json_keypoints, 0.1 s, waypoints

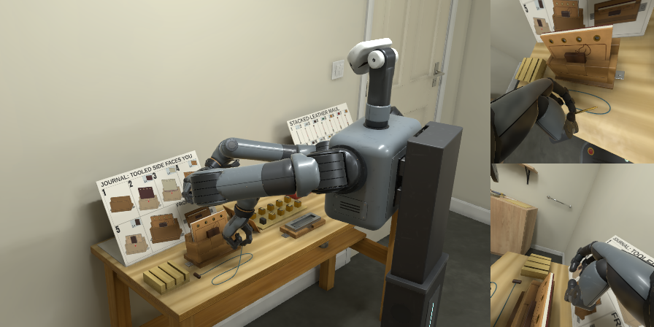R 634 69 181, -12 39 -91, 49 82 28, 5, tips 17 31 107, 25 61 109, 6 44 75, -13 40 67. L 442 57 76, -30 -26 -92, -76 -51 40, 0, tips 17 -39 107, 24 -51 109, 6 -45 63, -14 -42 57. Base. Camera -459 1385 1058, 51 -76 -39, -83 -56 1
{"right": {"points": [648.2, 22.8, 290.5, 627.9, 59.1, 177.3, 640.2, 79.6, 184.4], "thumb": [17.0, 31.3, 107.4], "index": [25.3, 61.5, 108.9], "middle": [5.6, 43.9, 75.1], "ring": [-13.1, 40.1, 67.0]}, "left": {"points": [477.8, 88.9, 186.0, 434.0, 52.0, 80.1, 449.2, 62.3, 72.1], "thumb": [17.4, -38.6, 106.9], "index": [24.3, -51.4, 108.8], "middle": [5.6, -45.4, 63.3], "ring": [-13.5, -42.4, 56.6]}, "base": [0.0, 0.0, 0.000]}

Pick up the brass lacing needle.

{"right": {"points": [647.2, 26.0, 284.1, 626.9, 61.7, 170.6, 639.3, 82.2, 177.6], "thumb": [17.4, 30.8, 107.3], "index": [25.0, 61.7, 109.0], "middle": [5.6, 44.0, 75.4], "ring": [-13.1, 40.2, 67.2]}, "left": {"points": [499.9, 114.7, 190.3, 452.3, 62.7, 92.7, 464.1, 75.1, 82.4], "thumb": [18.4, -42.5, 105.0], "index": [24.3, -46.6, 105.6], "middle": [5.6, -45.4, 63.2], "ring": [-13.3, -42.0, 56.9]}, "base": [0.1, 0.0, 0.001]}
